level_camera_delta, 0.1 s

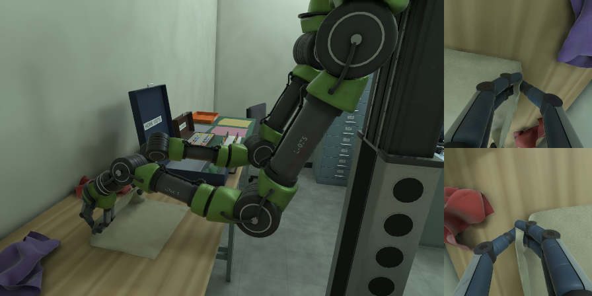R -293 484 936, -15 96 25, 93 22 -29, 0, tips 0 -2 144, 12 3 147, -12 4 147. L -344 484 695, -23 97 13, -97 -23 5, 0, tips 0 3 145, 12 -1 146, -12 -4 146. Base. Camera 1356, 1 31 95, 100 -5 0

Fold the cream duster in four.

R520498496501504508500t500528481i500475486m500476486 L522497494500501509500t500471480i500523487m500523487 B500500500
